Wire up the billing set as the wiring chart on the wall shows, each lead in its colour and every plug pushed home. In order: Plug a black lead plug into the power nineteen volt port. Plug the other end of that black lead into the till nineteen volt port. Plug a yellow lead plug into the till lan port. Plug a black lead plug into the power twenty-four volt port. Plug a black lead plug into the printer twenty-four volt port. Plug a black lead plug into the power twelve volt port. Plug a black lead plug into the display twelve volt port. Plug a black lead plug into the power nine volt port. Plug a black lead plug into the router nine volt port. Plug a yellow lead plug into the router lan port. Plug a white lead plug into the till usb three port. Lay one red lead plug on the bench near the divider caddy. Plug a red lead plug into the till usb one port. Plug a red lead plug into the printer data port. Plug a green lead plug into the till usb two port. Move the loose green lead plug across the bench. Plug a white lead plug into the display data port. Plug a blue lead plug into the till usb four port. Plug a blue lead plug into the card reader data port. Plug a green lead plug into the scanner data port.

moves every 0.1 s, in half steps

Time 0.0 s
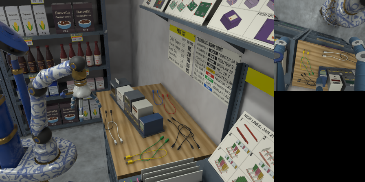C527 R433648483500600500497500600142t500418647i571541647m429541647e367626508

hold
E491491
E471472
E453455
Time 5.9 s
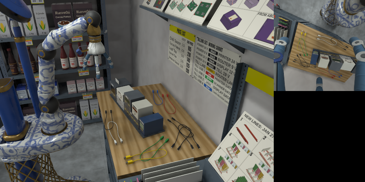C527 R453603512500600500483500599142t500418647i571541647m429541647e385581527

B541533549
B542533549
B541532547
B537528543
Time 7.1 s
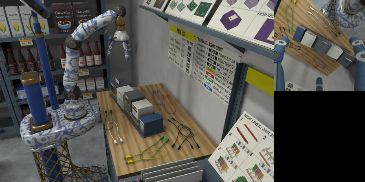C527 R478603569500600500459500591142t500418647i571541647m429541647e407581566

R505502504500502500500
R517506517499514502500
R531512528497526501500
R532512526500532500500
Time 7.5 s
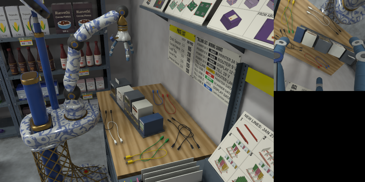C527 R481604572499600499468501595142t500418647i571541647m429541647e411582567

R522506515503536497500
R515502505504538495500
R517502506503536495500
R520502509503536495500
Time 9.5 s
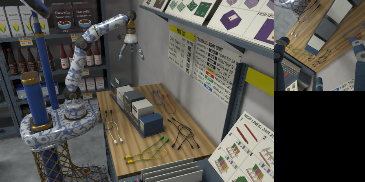C527 R492611586500600500589500546142t500418647i571541647m429541647e420585573

R504502500508534510500
R502502501508534510500
R502500501510534511500e520508490
R502502501511534510500e518506471
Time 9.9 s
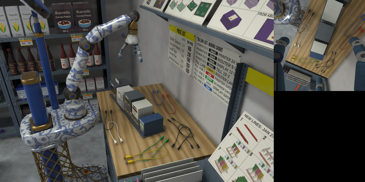C527 R492612586494600506597504525142t500418647i571541647m429541647e425587572

R503502499511534510500e513504462
R501500498512534508500
R502500501514534509500
R501500503515536507500
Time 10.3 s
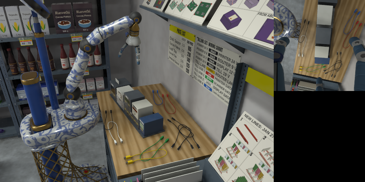C527 R493612587490598517599510499142t500418647i571541647m429541647e427588567

R503500499513534506500
R500500500514534504500
R502502501516534503500
R504502502518532504500
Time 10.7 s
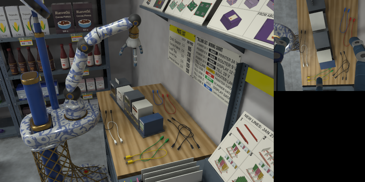C527 R493612588493595532594517471142t500418647i571541647m429541647e423586565

R505502504519530502500
R506504507511532501500
R507504510500532500500
R507504510491532500500
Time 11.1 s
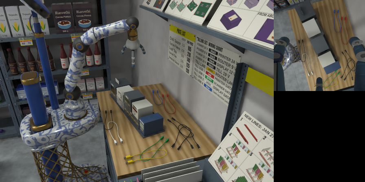C527 R494613589500592540586521453142t500418647i571541647m429541647e418584564

R505502509487534500500
R503500508484534501500
R503502508483534503500
R507504510485534504500
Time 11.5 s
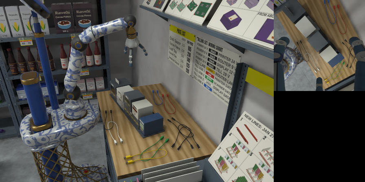C527 R496614591507595530571516431142t500418647i571541647m429541647e415583566

R512506517488532503500
R531518538498526499500
R551530561509520495500
R559538572515514492500
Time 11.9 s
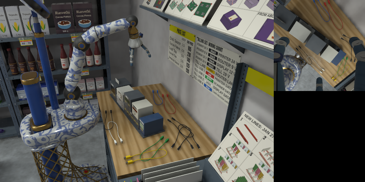C527 R503618599513596524552514416142t500418647i571541647m429541647e419585569

R558536571516510490500
R534522545512506492500
R513506515
hold
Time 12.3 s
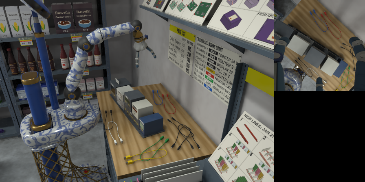C527 R511623609518594530548518414142t500418647i571541647m429541647e423586571

hold
R511506514503516497500
R520514527504530495500
R519514526504536495500
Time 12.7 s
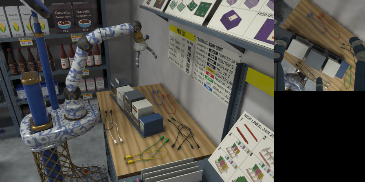C527 R513624611523593530539519410142t500418647i571541647m429541647e422586572

R514510522504538495500
R513506519503538495500
R513506519503538495500
R514508517503538495500
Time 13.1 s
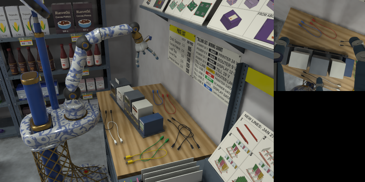C527 R517626616534591524512521403142t500418647i571541647m429541647e420585574

R512508517503534495500
R508504510502520496500
R503500503
hold
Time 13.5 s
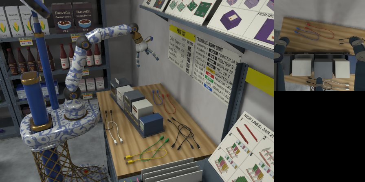C527 R519627618540590519496522403142t500418647i571541647m429541647e420585576

R498500499500500500500
hold
R500500500 B500503500
B499508500
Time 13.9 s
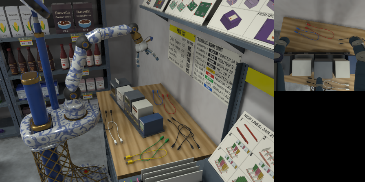C527 R519627618540590519496522403142t500418647i571541647m429541647e419585576

B497514500
B496520500
B496525500
B495530500
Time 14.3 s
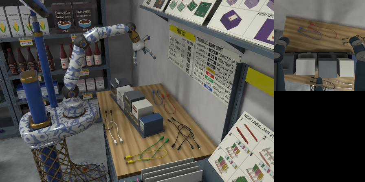C527 R514627625540590519496522403142t500418647i571541647m429541647e414585583

B494534500
B493538500
B493541500
B492545500
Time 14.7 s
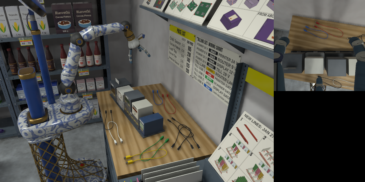C527 R505627637539590519496522403142t500418647i571541647m429541647e405585597

B492546500
B491548499
B491548499
B491549500
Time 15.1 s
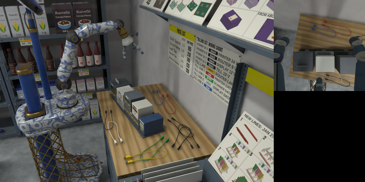C527 R494627654540590519496522403142t500418647i571541647m429541647e393585615

B492547500
B492545500
B492544500
B493541500
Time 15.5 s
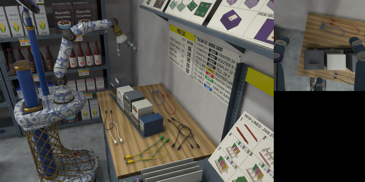C527 R482627671540590519496522403142t500418647i571541647m429541647e381585632

B494537500
B494533500
B495529500
B496524500
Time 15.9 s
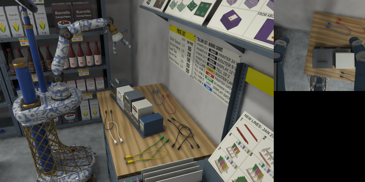C527 R473627685540590519496522403142t500418647i571541647m429541647e373585644

B497518499
B497512499
B498507500
hold
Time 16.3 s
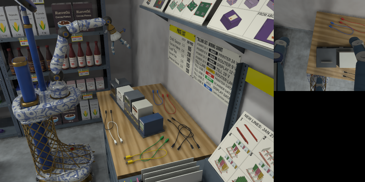C527 R468627691540590519496522403142t500418647i571541647m429541647e369585649

hold
hold
hold
hold
hold
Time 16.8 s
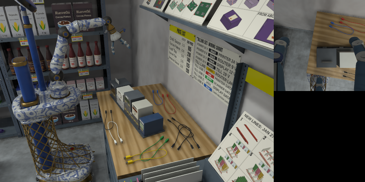C527 R468627691540590519496522403142t500418647i571541647m429541647e369585649

hold
hold
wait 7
R498522479497484501500t500503500i498499500m502499500
R495544458495470502500t500508500i493496500m507496500
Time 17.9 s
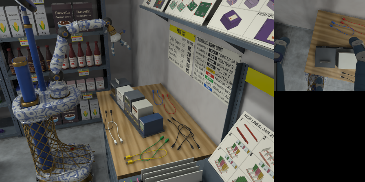C527 R468631688538590520504520402142t500420647i569540647m431540647e369585648

R494552447493466501500t500512500i490494500m510494500
R493552448494464499500t500510500i491495500m509495500
R492550450496464500500t500508500i491495500m509495500
R491552447493466501500t500506500i491495500m509495500
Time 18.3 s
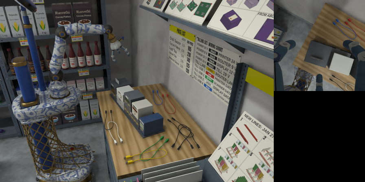C527 R466643676531591526530516406117t500433647i557533647m443533647e367584643

R489552448493466501500t500505500i491495500m509495500
R488550450494466499500t500506500i491495500m509495500
R487550448495464497500t500507500i491495500m509495500
R485550447494464499500t500507500i491494500m509494500
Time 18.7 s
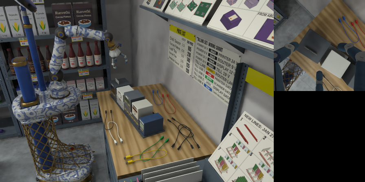C527 R463654665525592529554511417095t500441647i546527647m454527647e367584640

R485550447492466498500t500508499i490494499m510494499
R487552448493466497500t500508500i490494496m510494496
R487552448495464497500t500508500i490494491m510494491
R487550448495464497500t500508500i489494487m511494487
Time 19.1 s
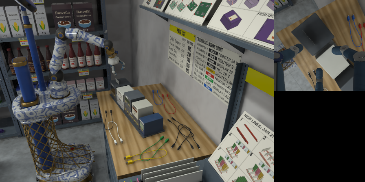C527 R460666653519593530575506434067t500451647i533519641m467519641e369584637

R488550446495466496500t500511495i490494490m510494490
R485550447495466496500t500512490i490495494m510495494
R485552447494466495500t500511488i491495498m509495498
R487552448494464495500t500512490i495497499m505497499
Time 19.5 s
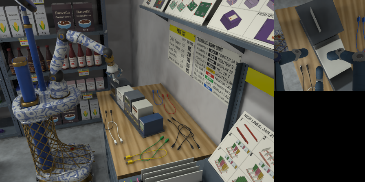C527 R456677641514594531590501456040t500466636i521513633m479513633e372586634

R485552447495464496500t500509495i496497500m504497500
R487550448495466496500t500507498
R485550447496466494500t500505500i498499500m502499500
R485550447496466494500t500504500
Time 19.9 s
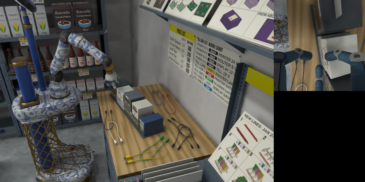C527 R453687631510594532598497478030t500474633i519511633m481511633e377588628

R486552445496464494500t500504500
R487552448496464494500t500503500
R489550448498466495500
R489550448499466493500
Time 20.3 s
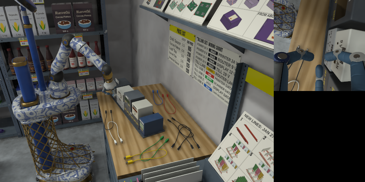C527 R450700618505594533599492509027t500478633i518511633m482511633e383593621

R494550451499466493500
R503550455499466493500
R513552462499466493500
R520554465499466493500
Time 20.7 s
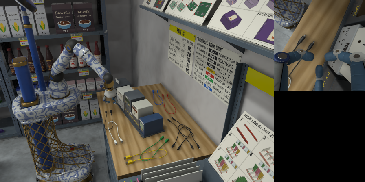C527 R451712609501594534593487535027t500479633i518511633m482511633e390600613

R527552471501468494500
R529544476500472496500
R523536480500478496500
R517526488500484496500
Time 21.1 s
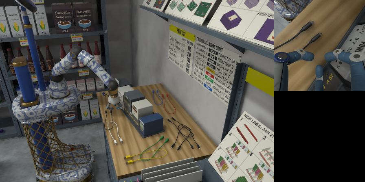C527 R456721604497594534584483552027t500479633i518511633m482511633e398610607

R509512495499492497500
R503504499
hold
hold
R475506502511496501500t500502500i498499500m502499500
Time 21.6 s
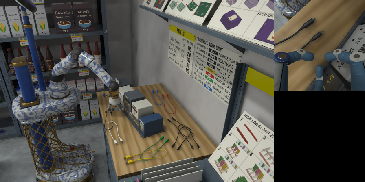C527 R457722603497594534582483554027t500479633i518511633m482511633e400612606

R452514504523492502500t500501499i498499499m502499499
R446514502528494502500t500503498i495497497m505497497
R451514502525494503500t500499500i499500500m501500500
R457514502521494503500t500501499i498499499m502499499
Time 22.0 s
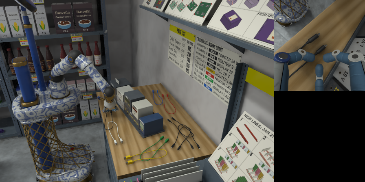C527 R446725605494586550580474555020t500481631i515509631m485509631e396614597

R462514502518494504500t500501501i501500502m499500502
R463514503518496504500t500501500i499499500m501499500
R471514502516496503500t500503499i496498498m504498498
R481518502510498502500t500500501i499500500m501500500
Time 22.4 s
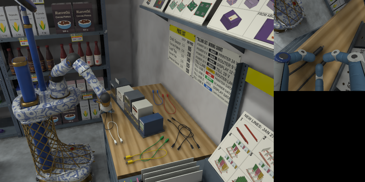C527 R438728606490579560578469554018t500482632i514508631m486508631e395618591

R493524501t500500501i501501501m499501501
R496522500502500501500
R498516499
R500508500
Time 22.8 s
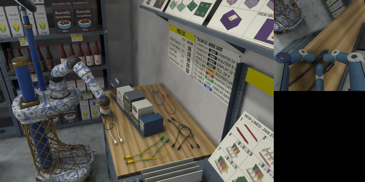C527 R437732606489578562579468553019t500482632i515509632m486509632e396621589

Rm498500501
hold
hold
R500504500504502500500t500505501i496498501m503497501
R499504497508504502500
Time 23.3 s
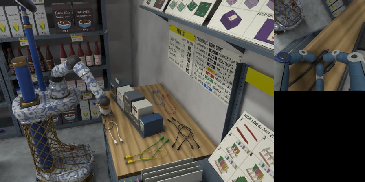C527 R437732606490577563579468552018t500483632i515509633m486510632e396621589

R499506497t500505500i496497500
Rt500505500i495497500m504496500
R502506501t500505500i495497500m504496500
Rt500505500i495497500m504496500
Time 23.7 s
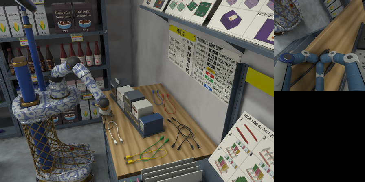C527 R436732605490576564580468551007t500488633i509505633m491507633e395622588

R504506502t500506499i499499499m500499499
Rt500501498i498499498m501498498
Rt500503497i495497496m504497496
Rt500504496i492495495m507494494
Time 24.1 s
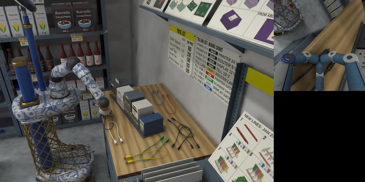C527 R436732605490576565580468551005t500490633i509505633m492506633e396623588

Rt500505497i493496495m508494494
Rt500507495i491495493m511492491
Rt500509494i490494492m512491490
hold
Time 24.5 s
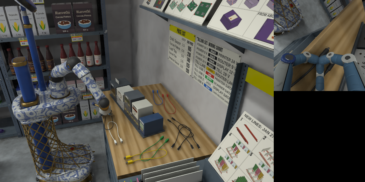C527 R436732605490576564580468551001t500491632i505503630m492506633e395622588

hold
hold
hold
R501492503503500499500
R501480503504500500500
